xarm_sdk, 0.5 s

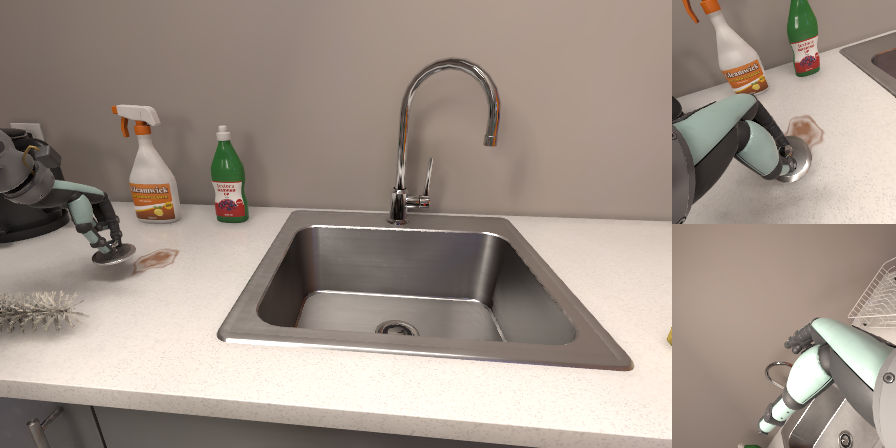R 398 -249 1374, 71 71 -3, 71 -71 -1, 96, tips 15 -12 123, 21 106 124, 4 106 125, -13 107 122. L 668 455 973, 4 -31 -95, -99 -13 0, 7, tips 15 -30 124, 16 -60 125, 6 -44 68, -10 -40 60. Camera 140 10 1244, 92 10 -38, 11 -99 0
right.set_servo_cartesian([397.9, -249.4, 1374.3, -166.3, -88.2, 31.3])
right.set_gripper_position(850)
right.move_thumb(14.9, -12.0, 123.1)
right.move_index(21.1, 105.6, 124.2)
right.move_middle(3.9, 106.3, 125.3)
right.move_ring(-12.6, 106.7, 121.6)
left.set_servo_cartesian([668.2, 455.1, 972.7, 179.8, -18.0, -82.4])
left.set_gripper_position(58)
left.move_thumb(14.9, -30.5, 124.2)
left.move_index(15.6, -59.6, 125.1)
left.move_middle(6.1, -44.5, 68.0)
left.move_ring(-10.0, -40.4, 59.9)

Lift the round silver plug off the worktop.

right.set_servo_cartesian([397.2, -249.9, 1374.0, -166.2, -88.3, 31.2])
left.set_servo_cartesian([618.5, 367.8, 1002.9, 179.9, -17.7, -84.5])
left.set_gripper_position(0)
left.move_thumb(16.2, -46.2, 119.4)
left.move_index(17.6, -45.6, 120.2)
left.move_middle(6.2, -44.5, 63.3)
left.move_ring(-10.0, -42.0, 56.1)
